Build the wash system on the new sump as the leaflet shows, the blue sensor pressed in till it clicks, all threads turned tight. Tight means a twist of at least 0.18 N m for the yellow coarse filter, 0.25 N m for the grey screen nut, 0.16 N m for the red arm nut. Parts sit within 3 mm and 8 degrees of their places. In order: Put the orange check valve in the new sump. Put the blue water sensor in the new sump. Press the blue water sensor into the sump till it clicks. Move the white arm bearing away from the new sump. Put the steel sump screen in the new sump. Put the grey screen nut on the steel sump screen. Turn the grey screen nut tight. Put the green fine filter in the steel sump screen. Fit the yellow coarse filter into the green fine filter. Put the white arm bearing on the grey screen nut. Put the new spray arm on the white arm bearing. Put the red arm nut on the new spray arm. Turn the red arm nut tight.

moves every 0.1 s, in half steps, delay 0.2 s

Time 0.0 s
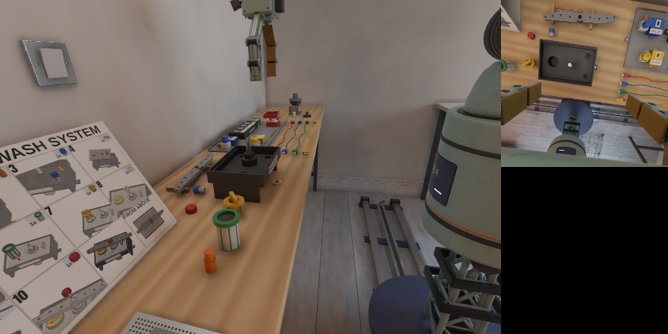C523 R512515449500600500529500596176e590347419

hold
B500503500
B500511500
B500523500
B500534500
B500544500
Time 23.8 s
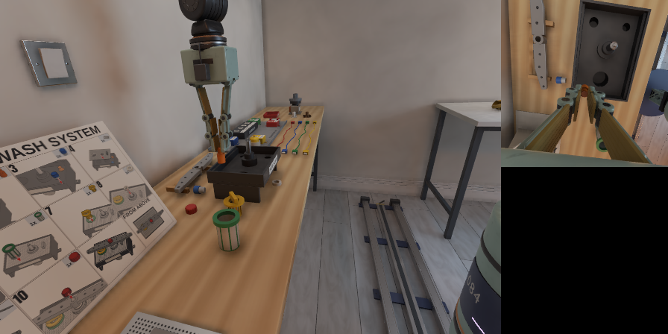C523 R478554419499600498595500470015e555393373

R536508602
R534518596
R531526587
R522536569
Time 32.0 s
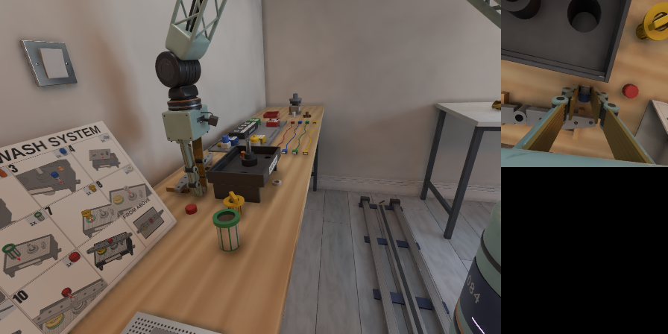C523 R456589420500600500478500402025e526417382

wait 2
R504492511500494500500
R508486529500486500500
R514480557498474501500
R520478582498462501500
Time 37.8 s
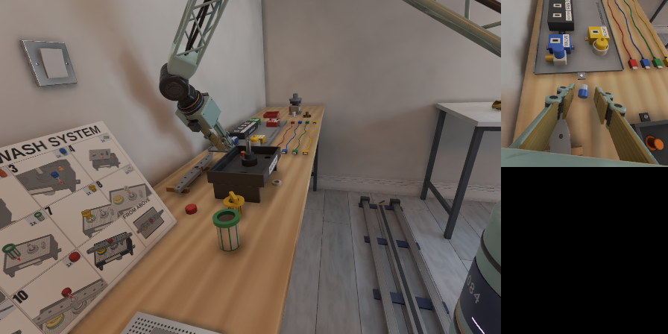C523 R470579489530579554587500451047e519434397

R505528509
R502520506
R503510503
R502504499
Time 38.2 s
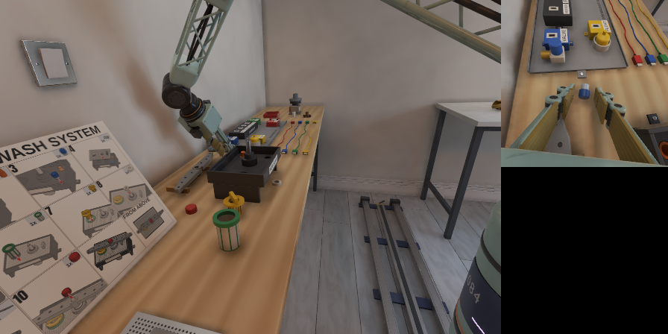C523 R471586491532579553586500449047e517439400

hold
hold
R500500500500500500475
hold
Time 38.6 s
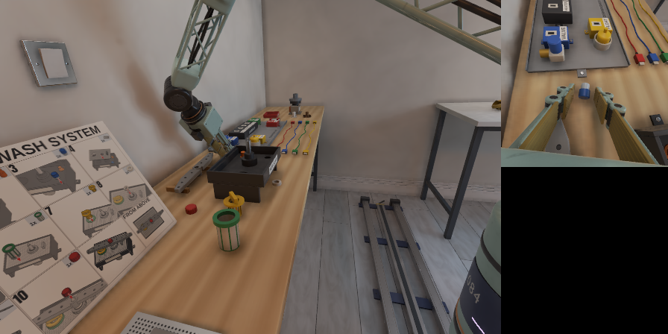C523 R471588492531579553586500449047e516440400

hold
hold
hold
hold
hold
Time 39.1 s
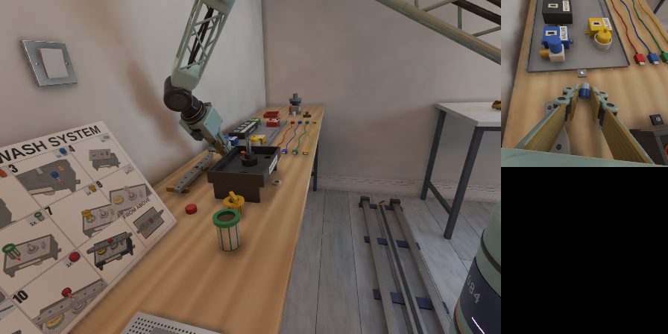C523 R471588491531579553586500449025e516440400

hold
R504492499499500503500
R511484496498502505500
R528474488493504515500
R545468478486506526500
R563464469478508535500
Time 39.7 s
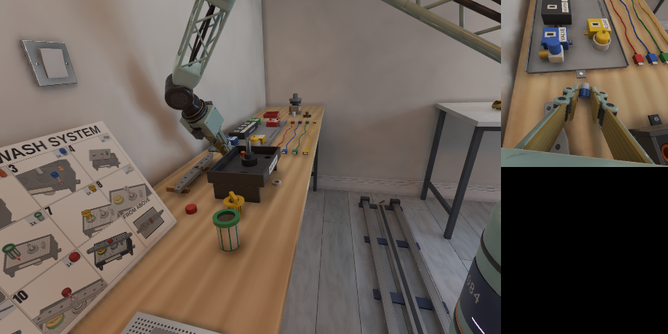C523 R471587491531579553586501449025e518437400

R573466466472510540500
R573470466471512538500
R567474468472512535500
R562476472473510531500
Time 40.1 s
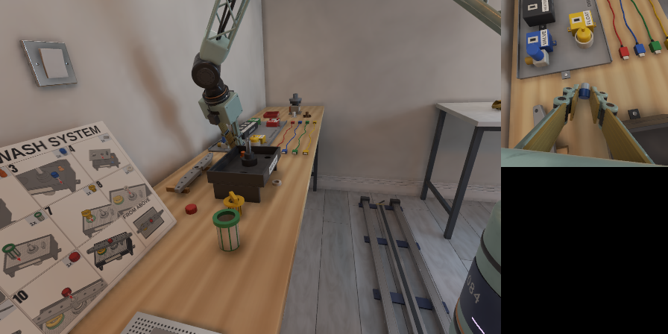C523 R484580485513590542581514444025e537418400

R555478476476508528500
R548480479479508524500
R542484481482508521500
R542484481481508519500
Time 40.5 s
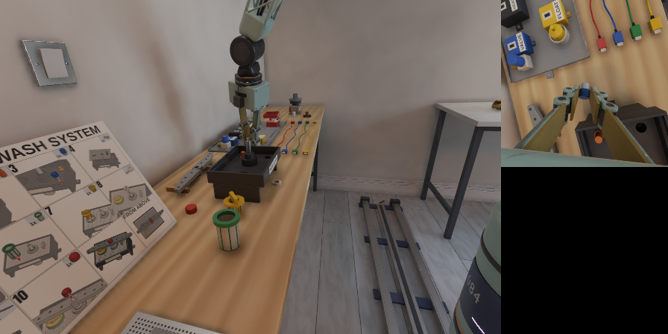C523 R498574479493596525573522435025e558404401

R542484481481506519500
R544484480479506520500
R544484480480506522500
R543482478478506523500
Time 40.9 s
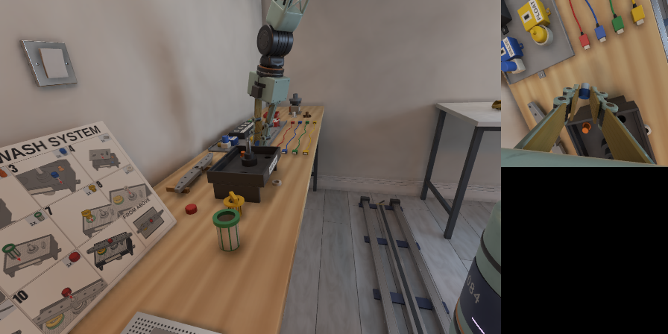C523 R507571475480597514565524428025e571398403

R547484477476506523500
R558494473471508527500
R567500468467510533500
R569516467464510536500
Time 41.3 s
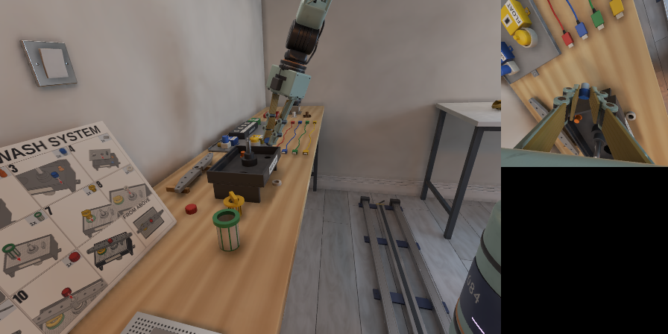C523 R516568471467594504559523422025e584395406

R565536468460508535500
R559556475459508534500
R548566479462506530500
R538564482469506526500
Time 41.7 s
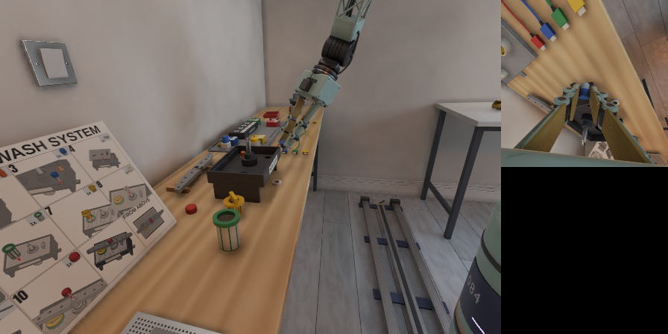C523 R532571463444581484546515413025e599400420

R526554489479504518500
R516538492487502511500
R505522496
R502510499
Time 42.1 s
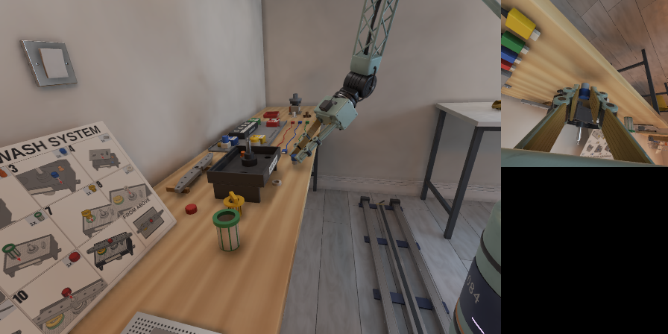C523 R541583460429563470541502409025e609419444

hold
hold
hold
R500500500500500500515
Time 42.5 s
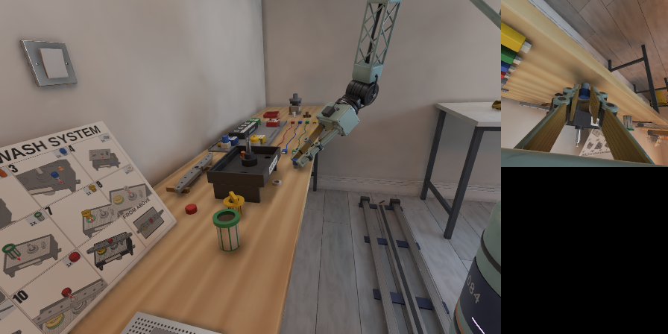C523 R542587459428561468540500408025e609423448

hold
hold
hold
hold
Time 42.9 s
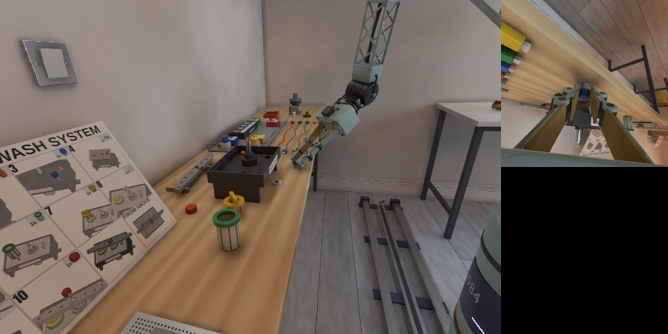C523 R542587459428562468540500408028e609423448

hold
R500498500501500496500
R500496500504500488500
R497494497510500475500
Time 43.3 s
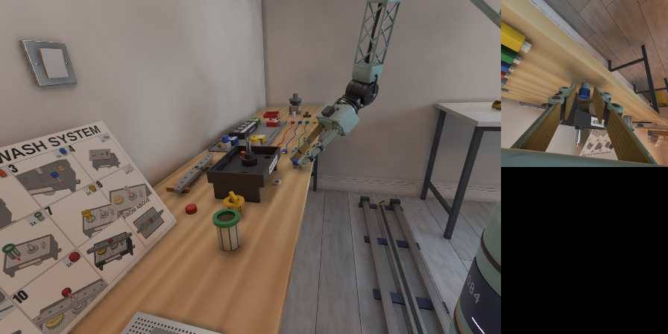C523 R542587459428562468540500408040e609423448

R494494496518500460500
R490490495521500450500
R490488497521500450500
R493492498519500453500
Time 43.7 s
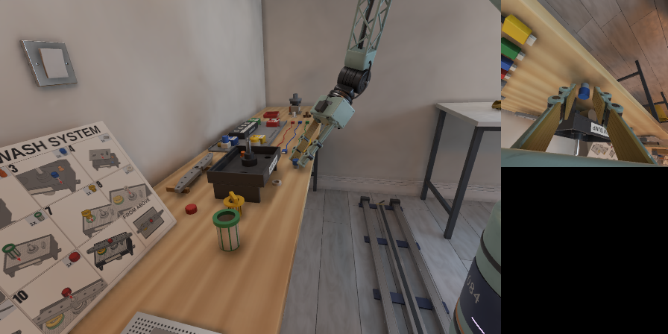C523 R541585459442578475540500408040e603414437

R493494498517500458500
R491494499516500462500
R493496498515498465500
R493496498514498467500
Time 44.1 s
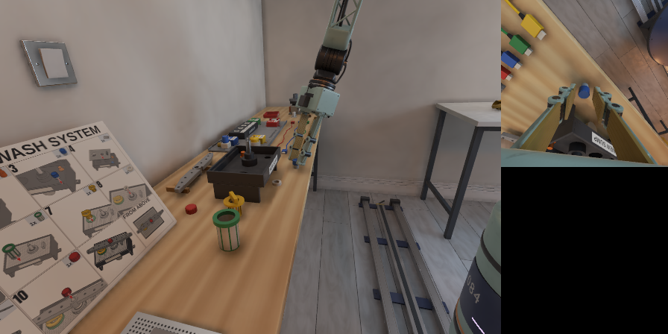C523 R540584458466593485540499408040e590402419

R493496498513500470500
R493496498512500473500
R495498498510500475500
R497500499507500483500
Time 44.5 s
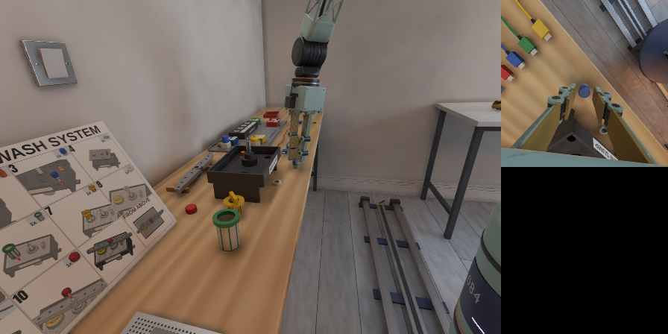C523 R538583458490599495540500408040e580399409

hold
hold
hold
R500500500500500500481
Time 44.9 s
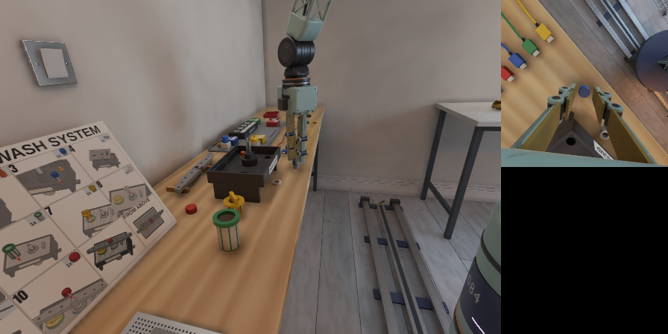C523 R537583457500600500540499408040e574399406

hold
hold
hold
hold
hold
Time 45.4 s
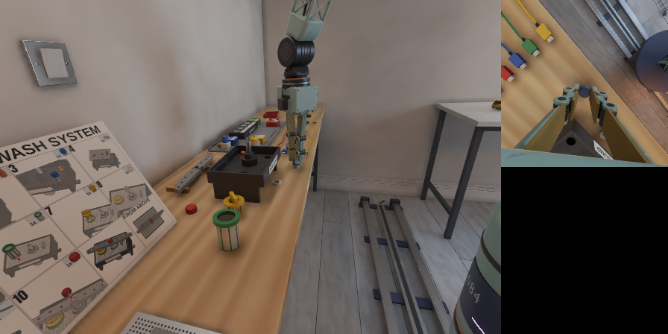C523 R537583457500600500540499408025e574399406

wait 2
R500492500
R498482501
R496462499500504500500
R493446498500510500500
R485430495500522500500
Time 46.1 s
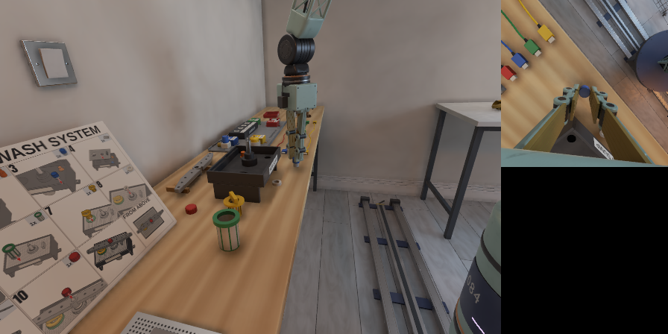C523 R537581457500600500540500408025e575398404

R472424493500532500500
R458426489497542499500
R442436486497550499500
R428458483498554501500
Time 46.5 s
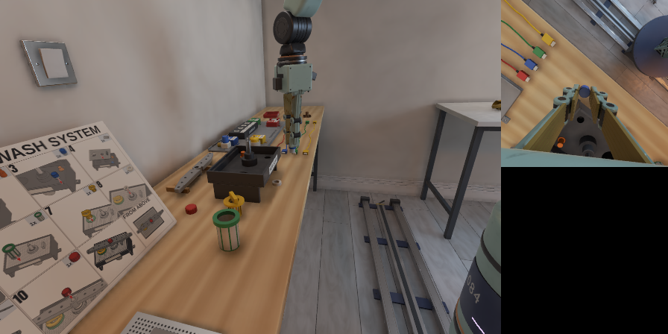C523 R533564456500600501522501402025e579391395

R421478481498552501500
R430504482498542501500
R444522486499532503500
R465536491499520504500
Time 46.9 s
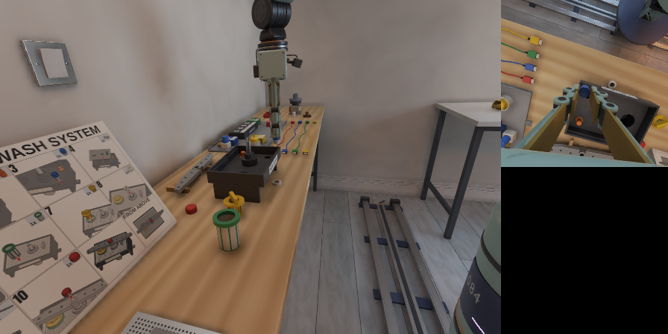C523 R518556452501600500483500402025e575390389

R484540497
R496534499
R499522498501502502500
hold
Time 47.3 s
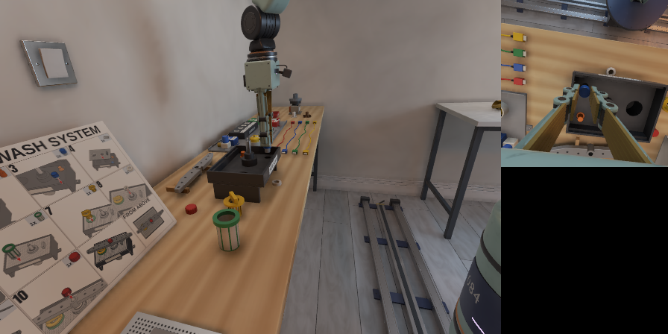C523 R511564451500600499471499404025e568394391

R500504500
hold
hold
R500490500
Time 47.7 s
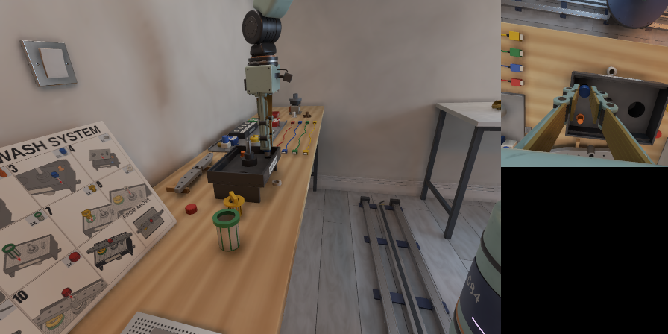C523 R511566450500600500470500405025e567395392

R500480500
R501462502
R499454509501498502500
R500454525500498506500
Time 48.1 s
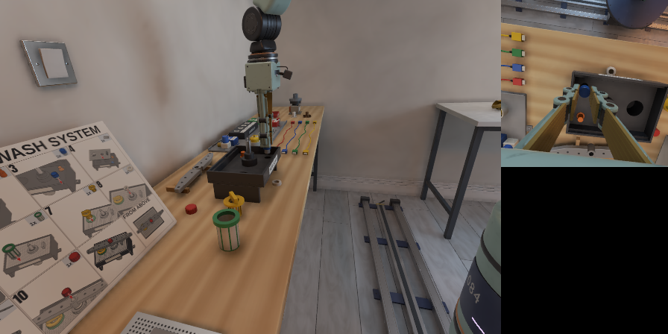C523 R511563450500600500470500405025e568394391

R499468545502498512500
R498498566505496520500
R497526575507494525500
R497552571507494527500
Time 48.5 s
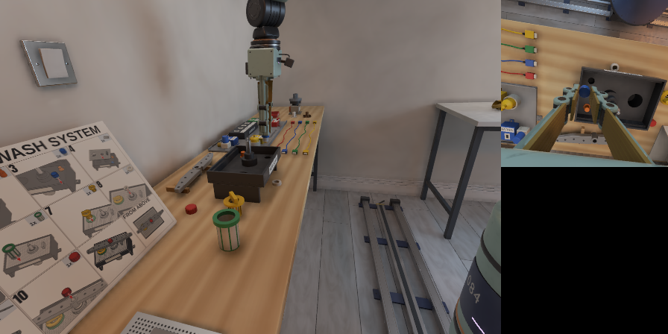C523 R511554456495600500471499404025e573391390

R498564560510496528500
R498566549511498526500
R501558538512498521500
R500556530509498518500
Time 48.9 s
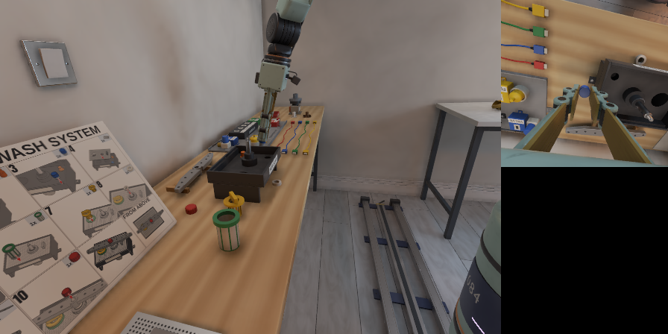C523 R510564470477597503476497403025e576396402

R501552527507498514500
R502548523505498513500
R502534516505498509500
R500520506
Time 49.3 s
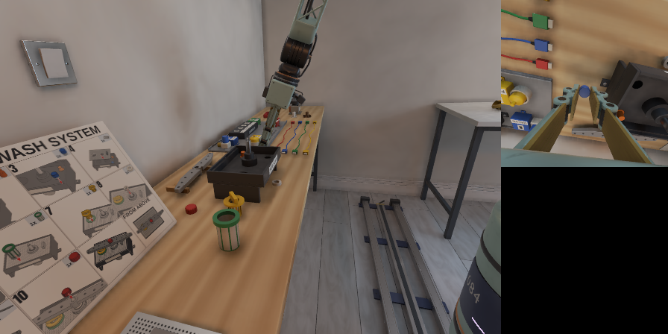C523 R509577478463593507479499402025e577402412

hold
R500502500500502500500
hold
R500500500
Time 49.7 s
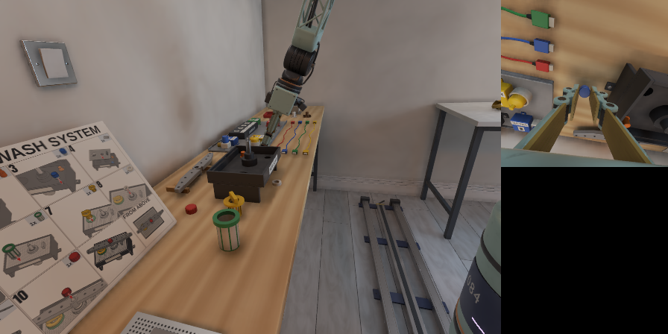C523 R509581480460591509479500402025e576405417

R499500498500498500515
R500500500
R500500500500500500500
hold
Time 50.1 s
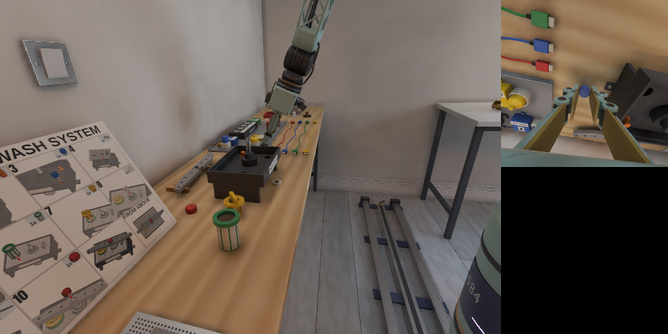C523 R509581480460591508479500402025e576405417

hold
hold
hold
R500502500499500496500
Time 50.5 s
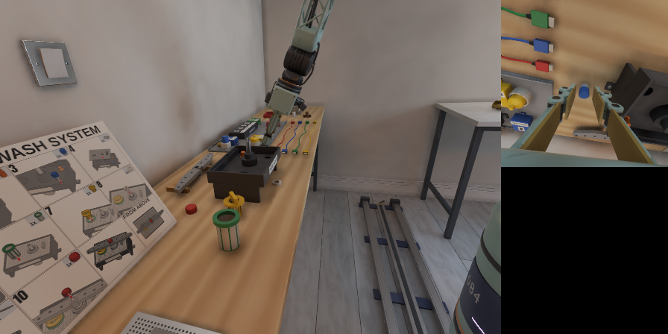C523 R509581480460591508479500402040e576405417

R500502500497500491500
R497502499497500486500
R496502501496500482500
R496502501495500480500
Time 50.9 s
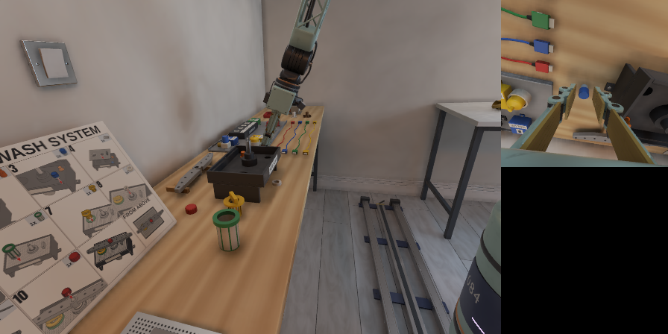C523 R509581480463593507479499402040e575405416

R499504503496500478500
R497504499496500476500
R496506499494500470500
R496504501493500468500
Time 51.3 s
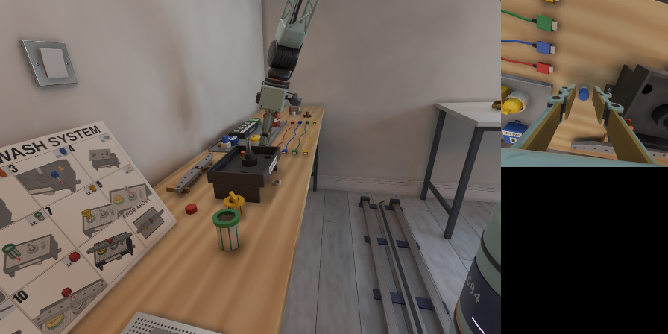C523 R509582480478597504479499402040e570407415

R497504503495500474500
R499504503498500482500
hold
hold
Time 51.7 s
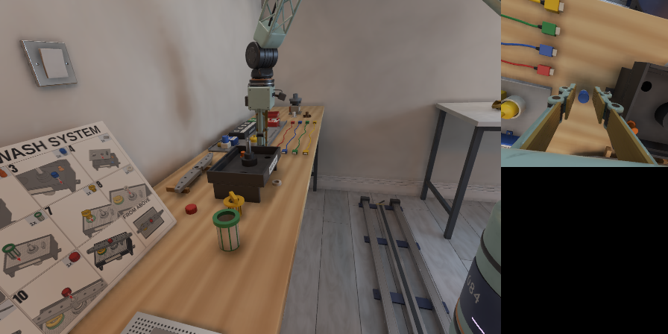C523 R508583480497600500479499402040e561412416

hold
hold
R497494499
R496486499
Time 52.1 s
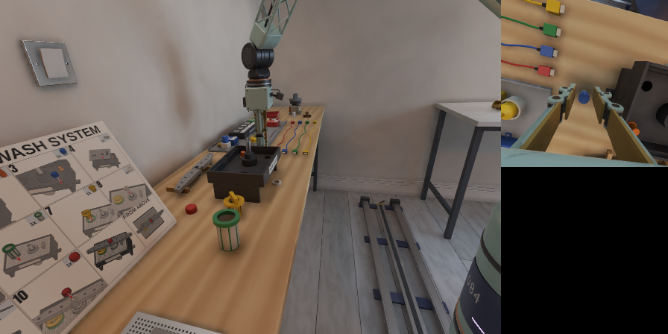C523 R508583480500600500479500402040e559413416

R492480501
R487480505500500500506
R485490505
R487504505
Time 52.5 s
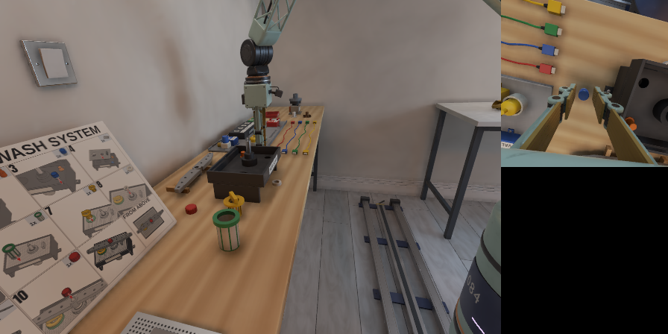C523 R507580480500600500479500402040e560412415

R492516503
R498520501
R500516500
R500510500
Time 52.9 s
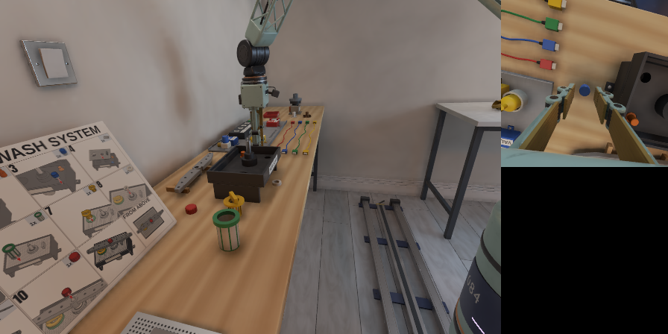C523 R504581481500600500479500402046e558414415

hold
hold
R500500500500500500475
R500500500
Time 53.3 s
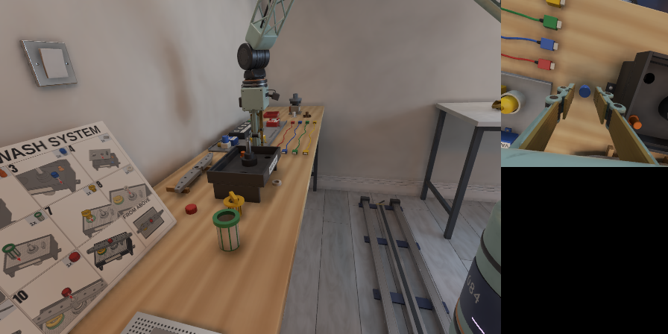C523 R504583481500600500479500402046e557415416

hold
hold
hold
hold
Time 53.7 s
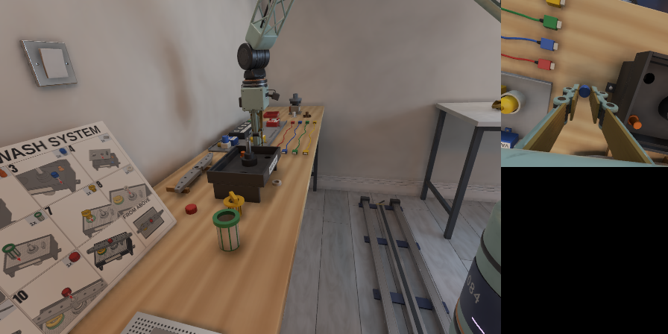C523 R504583481500600500479500402025e557415416

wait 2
R500492500
R501480497
R502462489500502500500
R505448479500504500500
R507432466499504498500
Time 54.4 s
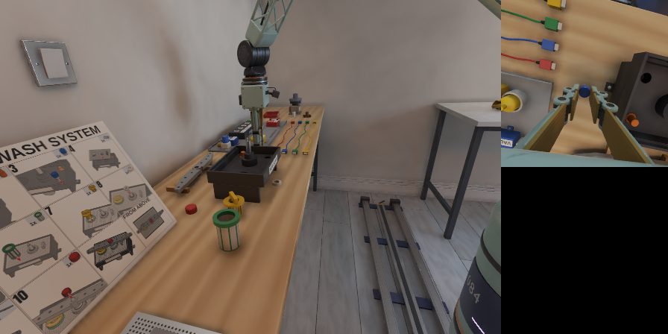C523 R504581481500600500479500402025e558414415

R509424454497504499500
R512428443497506499500
R513438434497506499500
R512454426497506499500
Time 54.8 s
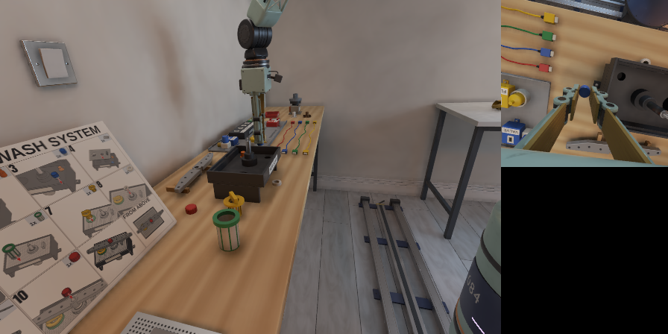C523 R507565472499600501476501403025e564404406

R515472423
R513498430496504499500
R510520445495504498500
R506536468
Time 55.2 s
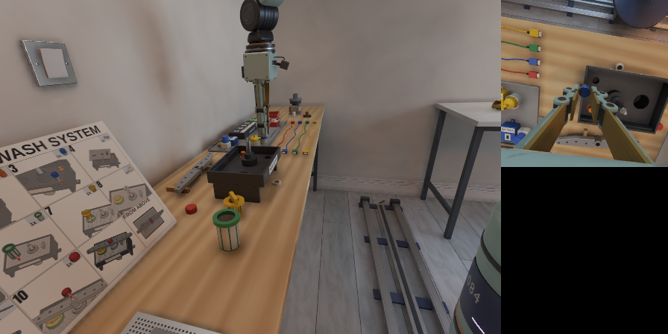C523 R510556457499600502472501404025e570393392

R503540484497502499500
R501534496
R501522497
R500510500
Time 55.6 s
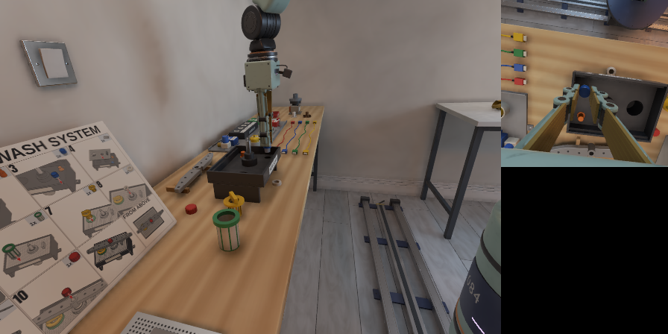C523 R511564450500600500470500405025e568393391

hold
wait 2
R499504498
R499508498
R499510498
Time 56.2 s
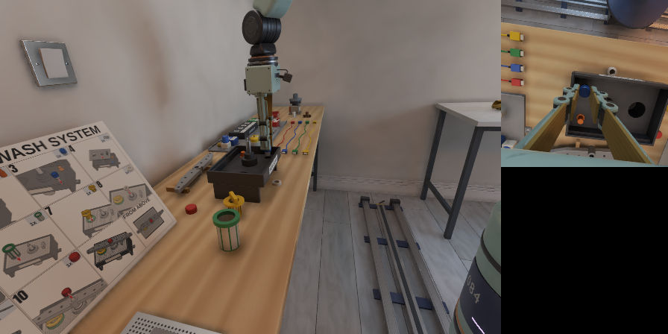C523 R511566450500600500470500405025e567395392

R500510500
R500510500
R500510500
R500508500
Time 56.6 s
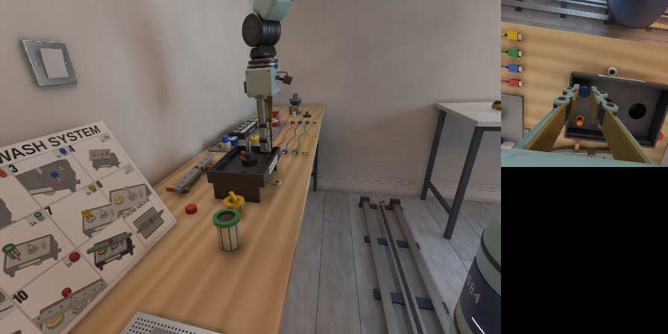C523 R511568450500600500470500405025e566395393

R500508500
hold
R500502500
hold
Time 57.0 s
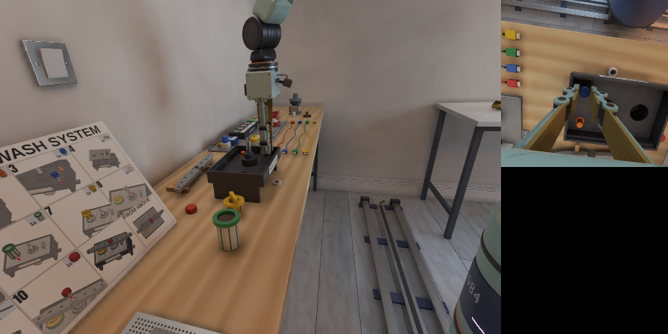C523 R511570450500600500470500405025e565396394

hold
R500500500500500500510
R500500500500500500505
hold
hold
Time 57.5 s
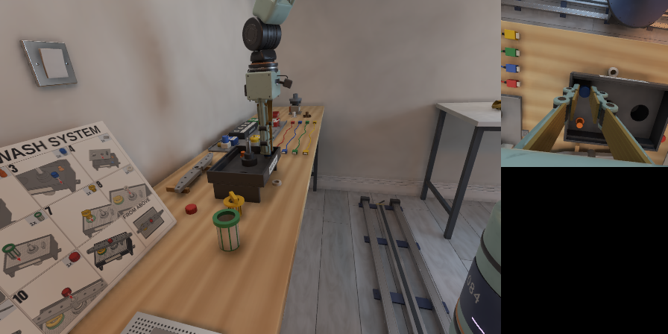C523 R511570450500600500470500405025e565396394

R501496502
R500488500
R500486500500500500470
hold
